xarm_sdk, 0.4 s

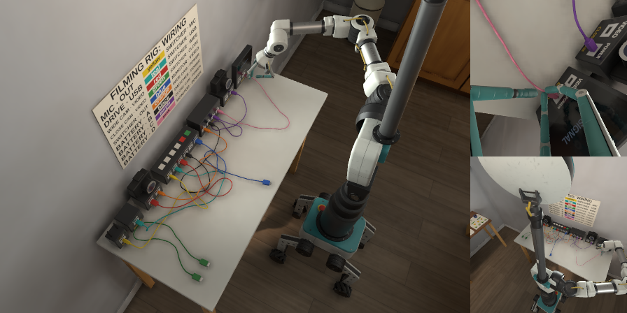R 691 -342 47, 43 3 -90, 90 7 43, 19, tips 0 -29 167, 6 -6 197, -7 -7 198. Base. Camera 146 858 1367, 25 -47 -85, -88 -47 0
arm.set_servo_cartesian([691.3, -342.1, 46.9, 154.3, 0.2, 94.4])
arm.set_gripper_position(91)
arm.move_thumb(0.0, -28.7, 167.3)
arm.move_index(5.9, -6.1, 197.4)
arm.move_middle(-6.6, -7.5, 197.5)
base.move(0.0, 0.0, 0.0)

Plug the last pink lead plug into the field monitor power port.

arm.set_servo_cartesian([706.3, -341.4, 48.9, 153.7, 0.3, 93.8])
arm.set_gripper_position(108)
arm.move_thumb(0.0, -28.7, 167.2)
arm.move_index(-7.6, 2.5, 193.9)
arm.move_middle(6.9, 1.4, 193.9)
base.move(0.1, -0.1, 0.0)
